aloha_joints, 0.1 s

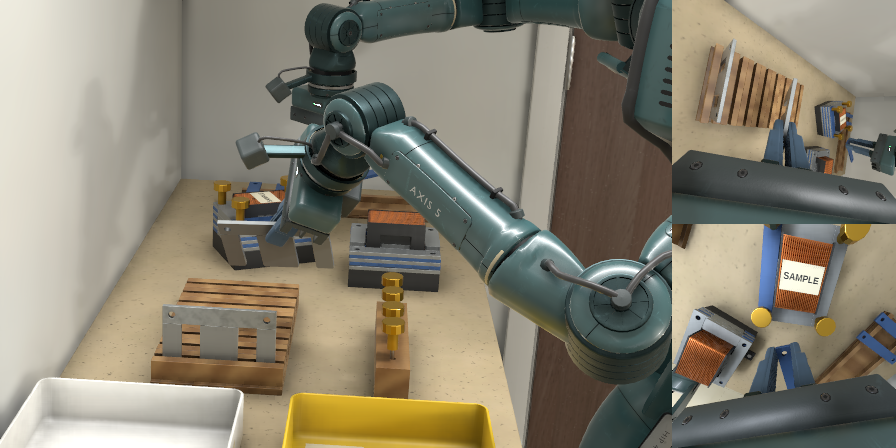R joints 72 71 -79 103 82 -86 -6, 428 -384 111, -1 -3 -100, 61 -79 2, 19. L joints 49 19 -46 96 58 -73 48, 531 -16 158, 31 -61 -73, -18 -79 58, 5. Torso joints 424. Base. Camera 646 1118 553, -15 -94 -32, -99 14 5
[0.853, 0.337, -0.802, 1.672, 1.016, -1.279, 0.831, 0.04, 1.259, 1.243, -1.381, 1.792, 1.432, -1.509, -0.106, 0.18, 0.424, 0.000, 0.000, 0.000]

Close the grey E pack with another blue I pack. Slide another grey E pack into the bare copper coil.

[0.708, 0.364, -0.694, 1.723, 1.197, -1.157, 0.762, 0.00, 1.251, 1.156, -1.355, 1.898, 1.422, -1.552, 0.393, 0.09, 0.424, 0.000, 0.000, 0.000]
